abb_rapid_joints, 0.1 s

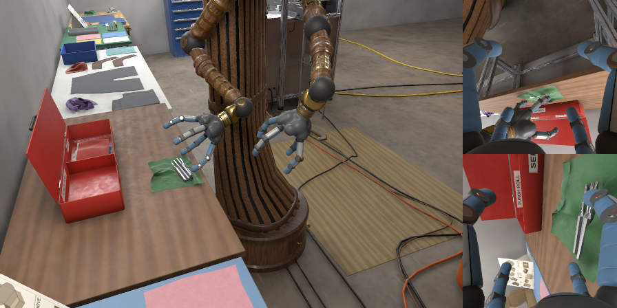R joints 8 -49 19 116 -50 -93 -21, -65 -593 965, -57 -73 -38, 72 -23 -65, 178, tips 0 -100 180, 99 0 181, 0 98 181, -99 0 181. L joints -53 51 -38 35 60 -81 -139, 272 -496 972, -49 -15 -86, 79 -50 -36, 160, tips 0 89 179, 90 0 179, 0 -90 179, -90 0 179. Torso joints 601. Base. Camera 654 -1505 1599, -42 75 -51, 88 47 -3
T_ROB_R: MoveAbsJ [8.1,-49.4,19.1,116.4,-49.6,-92.5,-21.1], vmax, fine, tool0;
T_ROB_R: g_MoveTo 178.2;
T_ROB_R: Set_thumb [0.0,-99.8,180.2];
T_ROB_R: Set_index [98.8,0.3,181.0];
T_ROB_R: Set_middle [0.0,98.0,180.8];
T_ROB_R: Set_ring [-98.7,-0.2,181.0];
T_ROB_L: MoveAbsJ [-53.3,51.0,-37.9,34.5,60.3,-80.7,-139.2], vmax, fine, tool0;
T_ROB_L: g_MoveTo 159.6;
T_ROB_L: Set_thumb [0.0,89.4,178.6];
T_ROB_L: Set_index [89.6,0.1,178.9];
T_ROB_L: Set_middle [0.0,-89.9,178.7];
T_ROB_L: Set_ring [-90.1,0.0,179.0];
Set_torso [600.7];
Set_base [0.0,0.0,0.0];

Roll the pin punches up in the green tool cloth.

T_ROB_R: MoveAbsJ [8.3,-50.0,20.0,117.7,-46.7,-91.0,-22.1], vmax, fine, tool0;
T_ROB_R: g_MoveTo 177.7;
T_ROB_R: Set_thumb [0.0,-98.3,178.8];
T_ROB_R: Set_index [98.3,0.3,178.9];
T_ROB_R: Set_middle [0.0,98.0,178.7];
T_ROB_R: Set_ring [-98.9,-0.2,178.6];
T_ROB_L: g_MoveTo 159.5;
T_ROB_L: Set_thumb [0.0,89.6,178.5];
T_ROB_L: Set_index [90.2,0.1,178.4];
T_ROB_L: Set_middle [0.0,-89.4,178.5];
T_ROB_L: Set_ring [-90.2,0.0,178.5];
Set_base [-0.1,-0.1,0.0];
